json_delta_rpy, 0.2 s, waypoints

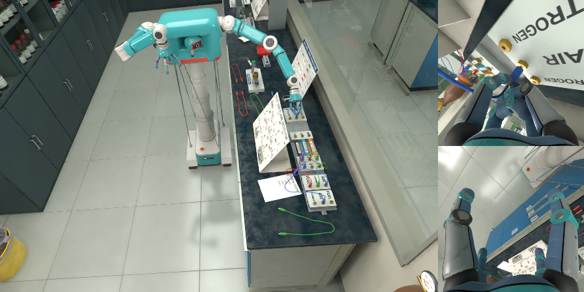R 399 -122 1290, 0 0 -100, 0 100 0, 126, tips 0 -73 123, 72 0 123, 0 72 123, -72 0 123. L 529 680 927, 72 6 -69, -69 -8 -72, 0, tips 0 -18 96, 9 0 124, 0 17 68, -7 0 123. Base. Camera 1940 223 2226, -67 -4 -74, 3 100 -8

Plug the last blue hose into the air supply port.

{"right": {"position": {"x": 1.5, "y": 2.0, "z": -0.2}, "rotation": {"roll": -0.1, "pitch": 0.1, "yaw": 0.0}, "thumb": {"thumb_x": 0.0, "thumb_y": 0.1, "thumb_z": 0.0}}, "left": {"position": {"x": -1.1, "y": 0.0, "z": -11.5}, "rotation": {"roll": -0.1, "pitch": 0.8, "yaw": -0.2}, "thumb": {"thumb_x": 0.0, "thumb_y": -5.8, "thumb_z": -10.9}, "index": {"index_x": -9.0, "index_y": 0.0, "index_z": -5.5}, "middle": {"middle_x": 0.0, "middle_y": 0.8, "middle_z": 10.8}, "ring": {"ring_x": 5.3, "ring_y": 0.0, "ring_z": -2.3}}}
